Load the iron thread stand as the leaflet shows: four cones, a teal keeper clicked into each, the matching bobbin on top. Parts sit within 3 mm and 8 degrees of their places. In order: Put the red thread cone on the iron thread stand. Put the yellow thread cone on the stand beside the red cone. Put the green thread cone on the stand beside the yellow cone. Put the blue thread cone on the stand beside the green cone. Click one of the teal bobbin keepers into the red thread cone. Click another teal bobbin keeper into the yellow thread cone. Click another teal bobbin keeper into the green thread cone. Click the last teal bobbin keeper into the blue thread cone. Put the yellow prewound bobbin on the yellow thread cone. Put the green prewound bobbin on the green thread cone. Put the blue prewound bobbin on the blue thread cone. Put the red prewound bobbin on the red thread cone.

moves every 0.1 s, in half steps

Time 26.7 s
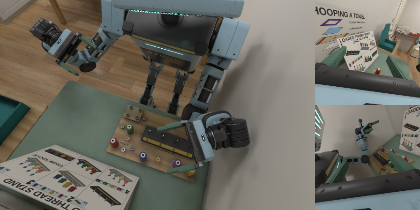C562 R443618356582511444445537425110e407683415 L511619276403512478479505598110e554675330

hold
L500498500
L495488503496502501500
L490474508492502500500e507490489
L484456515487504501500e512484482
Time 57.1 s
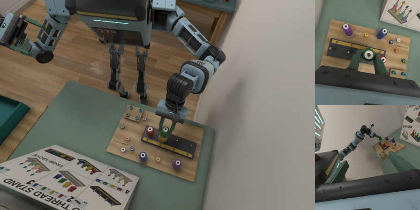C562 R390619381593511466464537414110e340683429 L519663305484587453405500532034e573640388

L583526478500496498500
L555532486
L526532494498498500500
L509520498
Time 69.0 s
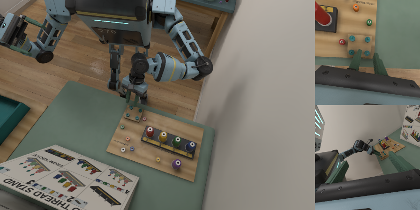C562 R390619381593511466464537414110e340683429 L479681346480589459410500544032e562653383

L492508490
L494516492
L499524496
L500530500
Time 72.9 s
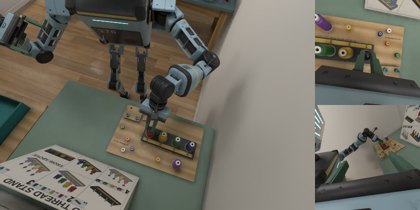C562 R390619381593511466464537414110e340683429 L503673311482589458408500540016e567645384

L502524502
L502528500
L500534500
hold
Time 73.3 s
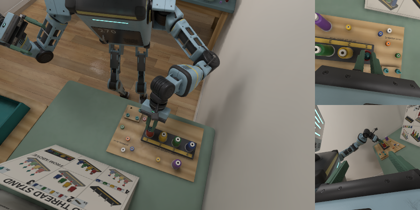C562 R390618381593511466464537414110e340683429 L503674311481588457408500540016e568646384

L500534500
hold
hold
L500518500
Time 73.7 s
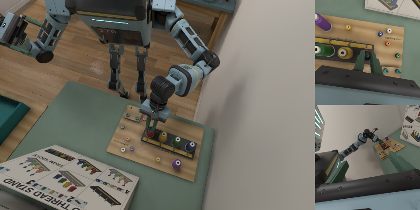C562 R390618381593511466464537414110e340683429 L503674311481588456408500540016e568646384

L500502502
L500492502
L500484500
hold
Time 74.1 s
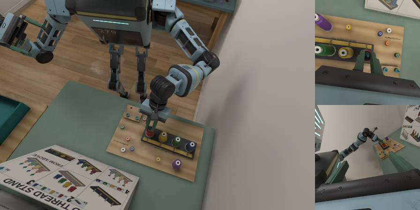C562 R390618381593511466464537414110e340683429 L503672311482589458408500540016e567645383

L500494500
hold
hold
L500508502
L500516502500500500516
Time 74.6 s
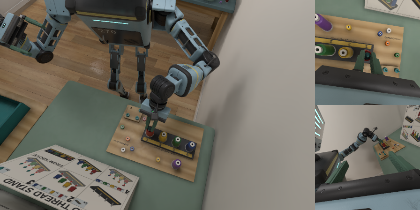C562 R390618381593511466464537414110e340683429 L503673311482589458408500540016e567645383

L500514500
L500506500
hold
L500498502
L500480502
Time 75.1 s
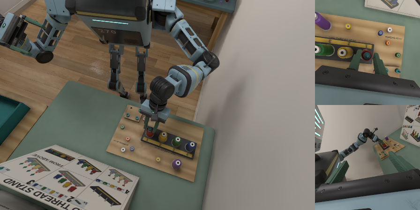C562 R390618381593511466464537414110e340683429 L503674311482589458408500540032e567646384

L497464505500498500500
L484468533
L471484565500496500500
L465512582500494500500
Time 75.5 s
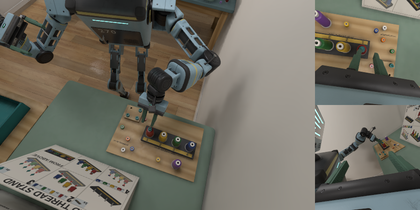C562 R390619381593511466464537414110e340683429 L499668318482589458408500538032e568644384

L462536586500494500500
L460548583500496500500
L464548576500496500500
L475540556
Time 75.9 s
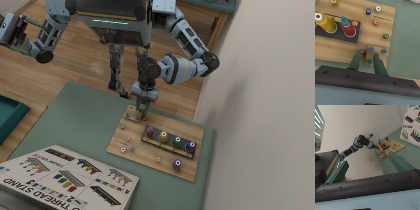C562 R390619381593511466464537414110e340683429 L492677336484589456406500535032e569650387

L484528535
L492516517
L497506505500500500500
hold
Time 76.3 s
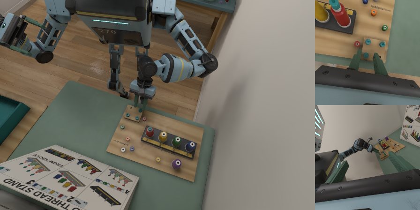C562 R390619381593511466464537414110e340683429 L490680341485589456406501534032e568652388

hold
L500514500e503498503
L500530500
L502538500
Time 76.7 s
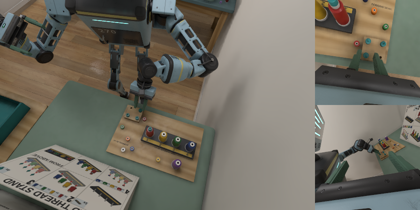C562 R390618381593511466464537414110e340683429 L490683341485589456406501534032e569652388

L502536500
L502524498
L500514500
hold
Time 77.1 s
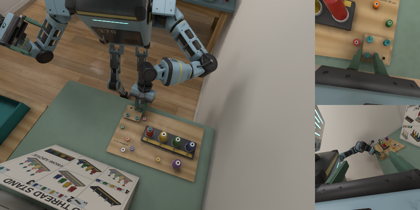C562 R390619381593511466464537414110e340683429 L490689341485589456406500534032e569655390

hold
hold
L500500500500500500468
hold
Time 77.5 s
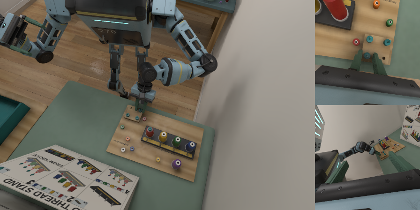C562 R390619381593511466464537414110e340683429 L490689341485589456406501534021e569655390

hold
hold
hold
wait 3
L500484500
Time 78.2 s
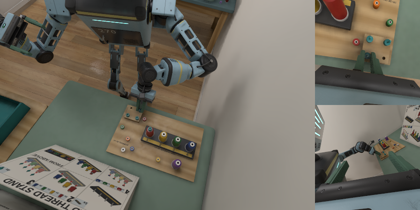C562 R390619381593511466464537414110e340683429 L490689341485589457406501534016e569655390

L502464498
L509446488
L520436474500498500500
L537440455
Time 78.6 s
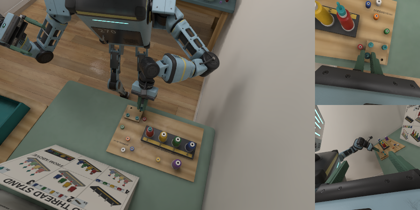C562 R390619381593511466464537414110e340683429 L493677337485589456406500533016e570650388

L551452440500496500500
L559464430
L560470426500498500500
L562474426500496500500
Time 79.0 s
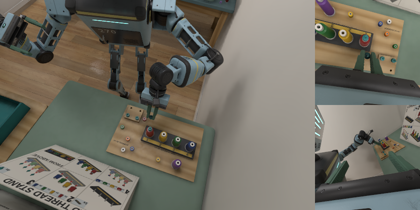C562 R390619381593511466464537414110e340683429 L505669321486589457405500532016e572645388

L562476428498496500500
L557484431498496500500
L551492438
L535506457
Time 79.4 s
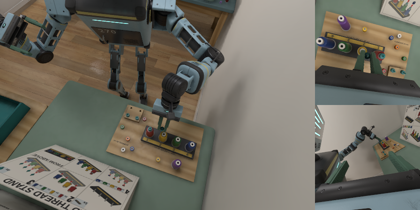C562 R390619381593511466464537414110e340683429 L517667307486589456404500529016e572642387

L520512476
L509512490
hold
hold
hold
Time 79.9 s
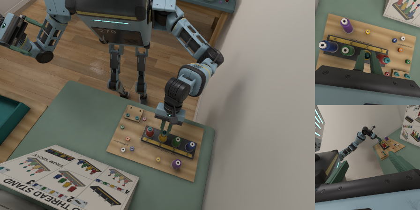C562 R390619381593511466464537414110e340683429 L519669305487589456404500529016e571643387

L500504502
L500510502500498500500
L500512500
L500514500
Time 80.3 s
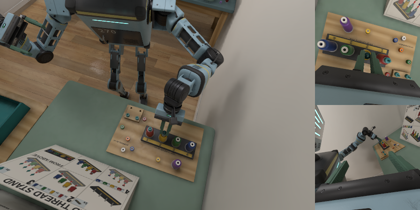C562 R390619381593511466464537414110e340683429 L518670305487589456404500529016e572643387

L500514500
L500514500
L500518500e503500503
L500524500
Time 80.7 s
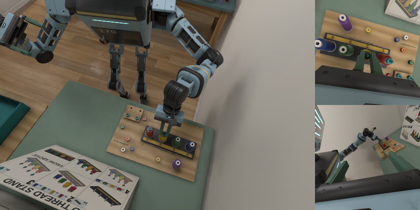C562 R390619381593511466464537414110e340683429 L518673305487588455404500529016e572644388

L500526502
L500532500
L500532500
hold
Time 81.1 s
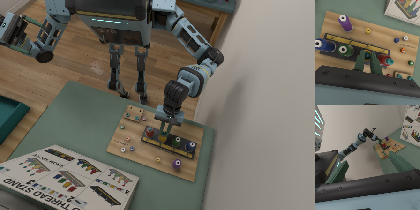C562 R390618381593511466464537414110e340683429 L518673305487587453404500529016e573644388

hold
L500516500
L500502500
L500492500
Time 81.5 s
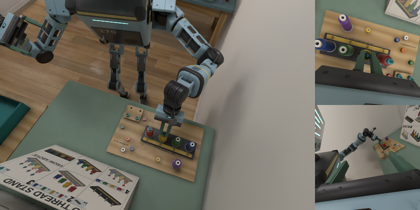C562 R390619381593511466464537414110e340683429 L519673305487589455404500529016e572644388

L500484500
L500484502
hold
L500500500
hold
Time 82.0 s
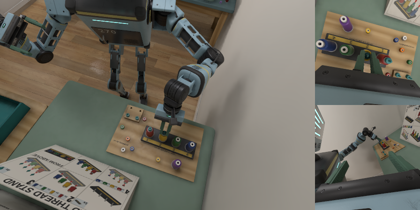C562 R390618381593511466464537414110e340683429 L519671305487589456404500529016e572643387

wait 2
L500508500
L500516500500500500516
L500514500
hold
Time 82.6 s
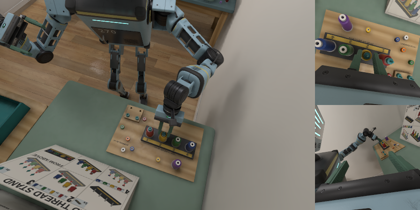C562 R390619381593511466464537414110e340683429 L518673305487589456404500529030e572644388

hold
L500498502
L500482502
L495464503
L472456516500502500500
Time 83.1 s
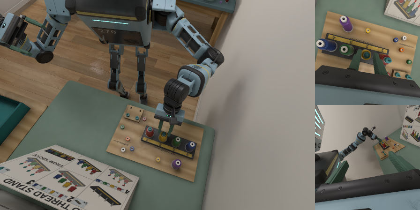C562 R390619381593511466464537414110e340683429 L518671306487589456404500529032e572643387

L445462533
L424482546500504500500
L414504554
L411518556498504502500
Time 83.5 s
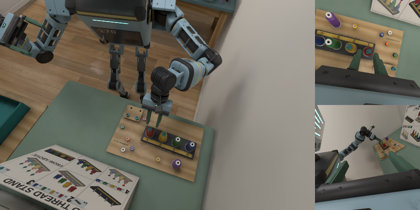C562 R390619381593511466464537414110e340683429 L503665315486589456405500531032e568643384

L411524556
L413526556500504500500
L414528554e458516476
L421536548500502500500
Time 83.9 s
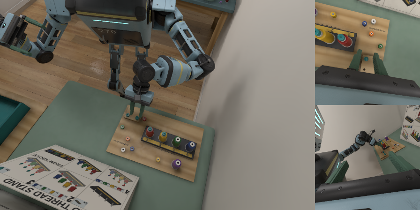C562 R390618381593511466464537414110e340683429 L484671327485588455406501533032e560647379

L433542542500502502500
L459542527500502502500
L480536514500502500500
L493522505
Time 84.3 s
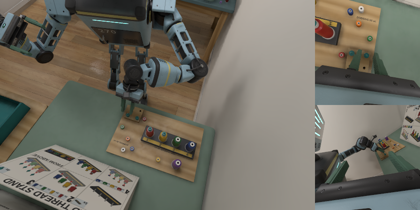C562 R390619381593511466464537414110e340683429 L475679334484588455406500534032e554652378

hold
hold
hold
L502516498
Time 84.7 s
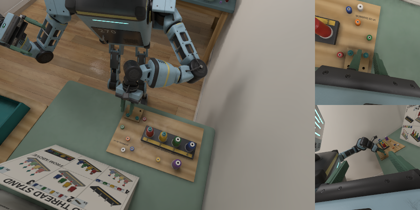C562 R390619381593511466464537414110e340683429 L474680334484588455406500534032e554653378

L502532498
L500538500
L500534500
L500526500
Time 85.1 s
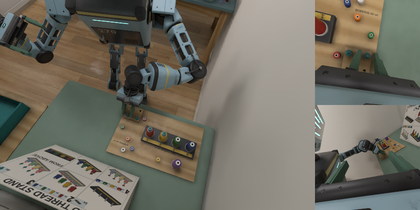C562 R390619381593511466464537414110e340683429 L475687334484588455406500534032e555656380

L500514500
L500506500
L500502500
hold
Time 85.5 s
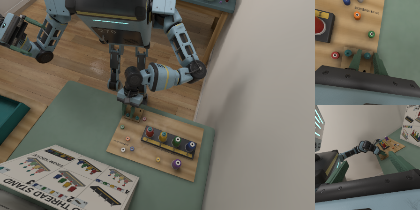C562 R390619381593511466464537414110e340683429 L475690334484588455406500534032e555657381

L500500500500500500468
L500500500
hold
hold
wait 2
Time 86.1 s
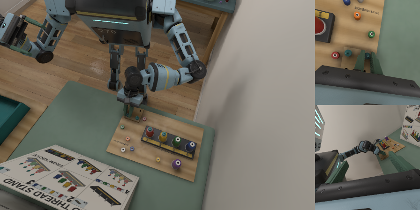C562 R390619381593511466464537414110e340683429 L475690334484588455406500534016e555657381

L500482500
L502460498
L516440491500498500500
L536430479
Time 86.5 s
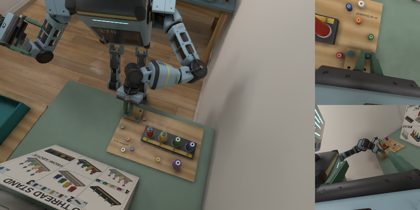C562 R390619381593511466464537414110e340683429 L475684333484588455406500534016e555654379

L561436467500496500500
L578448456500494500500
L587460452500492500500e548466521
L589466451500492500500
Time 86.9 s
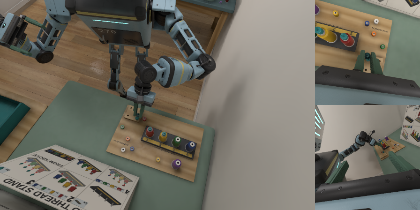C562 R390619381593511466464537414110e340683429 L491670324486588454405500530016e564646382

L589470451500494500500
L590468449500494500500
L590468449498492500500
L589470451498492500500
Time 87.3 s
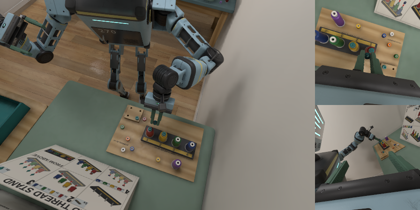C562 R390619381593511466464537414110e340683429 L508664314488588454403500526016e571641386

L591474451500492500500
L590482449500494500500
L578510456500494500500
L563536465498494500500
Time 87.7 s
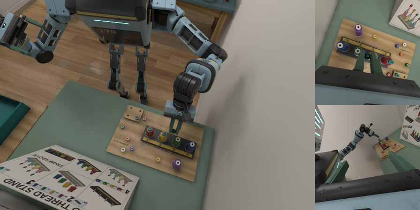C562 R390618381593511466464537414110e340683429 L529661303490588454402499520016e574639388

L540546478
L516540491
L502524498
hold
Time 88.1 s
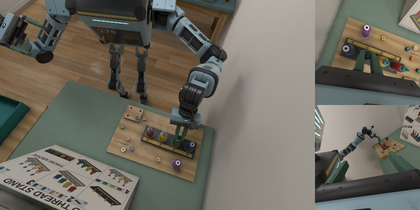C562 R390619381593511466464537414110e340683429 L534669300491588453402500519016e575641390

hold
L500504500
L500510500
L500514500
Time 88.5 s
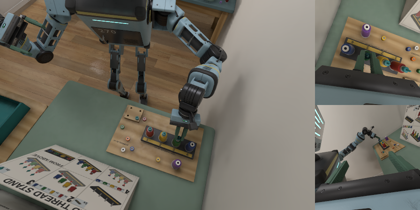C562 R390619381593511466464537414110e340683429 L534670300491588453402500519016e575642390

L500514500
L500512500
L500514500
L500520500
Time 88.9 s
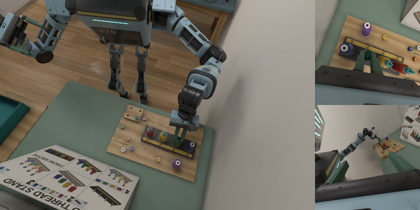C562 R390619381593511466464537414110e340683429 L534673300491588452402500519016e576643391

L500524500
L500528502502500498500
L500534502
hold
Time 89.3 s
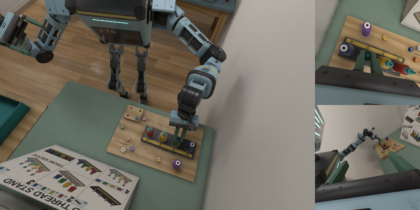C562 R390618381593511466464537414110e340683429 L534673300491586451402500519016e576644391

hold
L500518500
L500502500
L500492500
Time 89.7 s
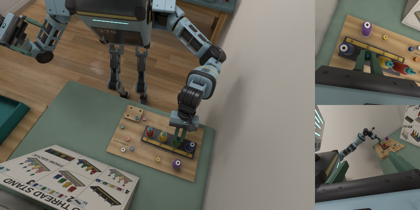C562 R390619381593511466464537414110e340683429 L534673300491588453402500519016e575643391

L500484500
L500484502
hold
hold
hold
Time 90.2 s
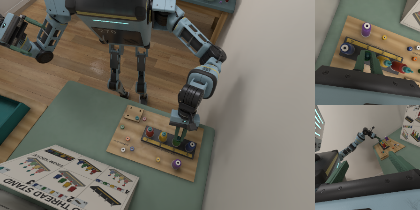C562 R390618381593511466464537414110e340683429 L534671300491588453402500519016e575642390

L500508500
L500516500500500500516
L500514500
hold
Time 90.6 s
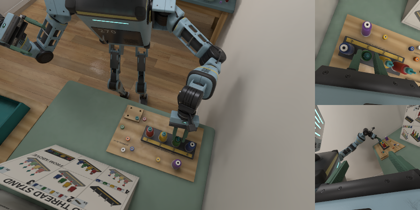C562 R390619381593511466464537414110e340683429 L534673300491588453402500519032e575643391

hold
L500498502
L500482502
L493464505e503478497
L467456519500508500500e499482494
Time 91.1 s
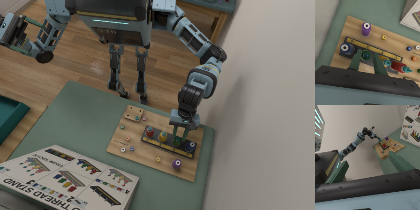C562 R390618381593511466464537414110e340683429 L534670300491588453402500519032e575641390

L441460536500514500500e499490496
L417484549500518500500
L407506555500520500500
L405520558500520500500
